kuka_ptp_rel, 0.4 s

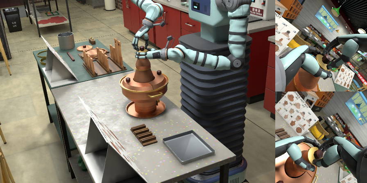R joints 86 34 -86 112 77 -95 127, 430 2 1123, 0 0 -100, 100 8 0, 34, tips 12 16 105, 17 62 105, 3 62 105. L joints 1 10 -26 111 40 -27 77, 429 3 1103, 25 -97 -4, -96 -25 9, 60, tips 12 -3 105, 18 -76 105, 3 -76 105. Torso joints 428. Base. Camera 1073 1561 1687, -32 -84 -44, -92 39 -7

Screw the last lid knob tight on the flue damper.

R: GRIP(34.1)
L: PTP_REL {A1 -0.15, A2 1.30, A3 0.25, A4 0.60, A5 0.90, A6 0.20, A7 0.13}
L: GRIP(66.0)
L: SET_thumb({thumb_x 0.0, thumb_y -0.4, thumb_z 0.1})
L: SET_index({index_x -0.9, index_y 1.1, index_z 0.1})
L: SET_middle({middle_x 0.0, middle_y 1.2, middle_z 0.0})
